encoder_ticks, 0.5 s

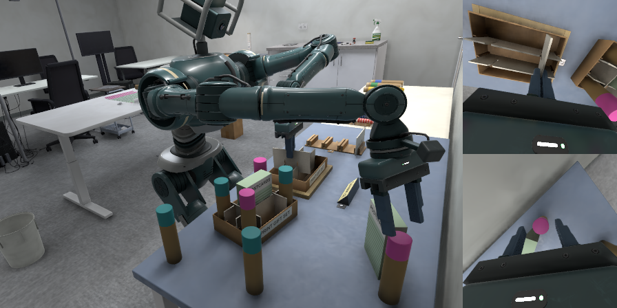R joints 100 23 -105 42 -91 76 -130, 692 -292 187, 29 -17 -94, -50 -87 0, 59. L joints 106 19 -108 119 95 -73 97, 337 25 117, 5 0 -100, -1 -100 0, 2. Torso joints 321. Base. Camera 708 -789 527, -55 73 -41, 82 57 -8
3182,2308,858,2527,1014,2916,566,59,3256,2264,824,3403,3128,1222,3153,2,321,0,0,2048

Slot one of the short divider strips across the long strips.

3181,2307,858,2523,1015,2916,564,59,3195,2255,790,3362,3100,1249,3124,0,321,0,0,2048
